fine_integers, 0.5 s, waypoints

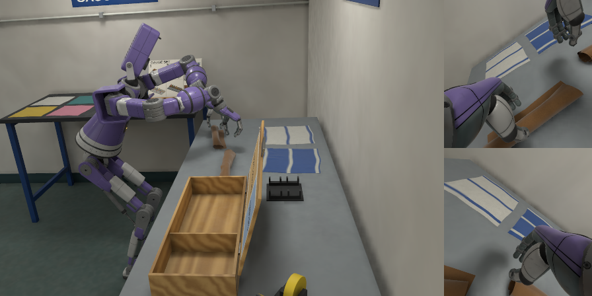R 642 -195 962, -11 0 -99, 99 1 -11, 22, tips 15 28 124, 21 65 126, 4 65 126, -13 66 121. L 537 -10 941, -13 -2 -99, -98 -11 14, 45, tips 15 -17 124, 21 -77 125, 4 -77 125, -12 -77 122. Base. Camera 844 -2065 1628, -13 92 -37, 99 11 -6
64210,-19540,96214,-21588,-21767,1197,2190,1512,2849,12431,2110,6531,12555,400,6547,12573,-1254,6572,12140,53685,-1018,94128,22626,-20215,-1323,4479,1475,-1691,12420,2095,-7676,12527,391,-7664,12536,-1236,-7653,12197,0,0,0

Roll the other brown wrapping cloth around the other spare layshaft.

64213,-19543,96215,-21593,-21769,1200,2177,1509,2772,12407,2118,6570,12565,423,6609,12489,-1242,6551,12156,52023,-1719,94033,24300,-20733,1823,4487,1446,-1624,12424,2098,-7658,12525,389,-7647,12531,-1233,-7670,12200,-6,1,0
